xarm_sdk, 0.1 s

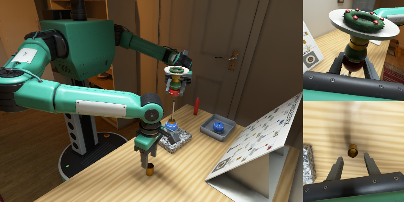R 686 -311 73, -1 0 -100, 1 -100 0, 50. L 672 -101 245, 24 -92 -30, -97 -26 1, 45. Base. Camera 911 -691 541, -44 76 -48, 86 51 2
right.set_servo_cartesian([686.1, -311.0, 72.8, -179.9, 0.5, 0.8])
right.set_gripper_position(385)
left.set_servo_cartesian([672.4, -100.6, 245.4, 179.0, -72.6, -74.1])
left.set_gripper_position(345)
base.move(0.0, 0.0, 0.0)

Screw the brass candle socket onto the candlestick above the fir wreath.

right.set_servo_cartesian([686.0, -311.0, 72.7, -179.9, 0.5, 0.8])
left.set_servo_cartesian([672.3, -100.7, 243.7, 178.9, -72.6, -74.1])
left.set_gripper_position(271)
base.move(0.0, 0.1, 0.0)
